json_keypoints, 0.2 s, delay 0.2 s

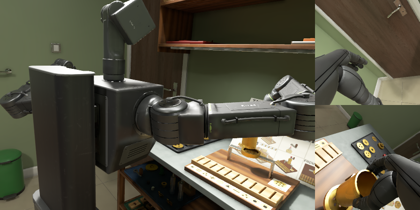R 527 -268 1034, 0 0 -100, 4 100 0, 48, tips 13 9 105, 20 70 105, 5 69 105, -9 36 47, -18 35 43. L 294 608 1080, 31 14 -94, -85 -40 -34, 81, tips 13 10 103, 18 -89 104, 3 -90 105, -11 -90 102, -24 -88 86. Base. Camera -324 -514 1304, 73 64 -24, 67 -74 6
{"right": {"points": [527.3, -268.1, 1154.4, 526.3, -302.6, 1034.5, 528.7, -234.2, 1034.3], "thumb": [13.1, 8.5, 104.7], "index": [20.1, 69.8, 105.4], "middle": [4.8, 69.4, 105.2], "ring": [-8.5, 35.7, 47.1], "little": [-18.2, 35.1, 42.7]}, "left": {"points": [256.9, 590.8, 1192.6, 251.0, 587.9, 1062.6, 336.8, 627.8, 1096.8], "thumb": [12.6, 10.4, 103.3], "index": [17.7, -89.1, 104.2], "middle": [3.3, -89.6, 105.2], "ring": [-10.5, -90.1, 102.1], "little": [-23.7, -87.9, 85.7]}, "base": [0.0, 0.0, 0.000]}

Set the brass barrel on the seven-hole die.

{"right": {"points": [524.8, -282.9, 1152.8, 524.8, -310.3, 1032.9, 525.1, -256.7, 1032.7], "thumb": [13.1, 39.5, 97.7], "index": [18.8, 54.2, 103.2], "middle": [5.3, 53.1, 101.0], "ring": [-8.8, 35.1, 46.9], "little": [-17.9, 35.1, 42.6]}, "left": {"points": [257.0, 591.0, 1192.3, 251.0, 588.0, 1062.4, 336.8, 628.0, 1096.4]}}
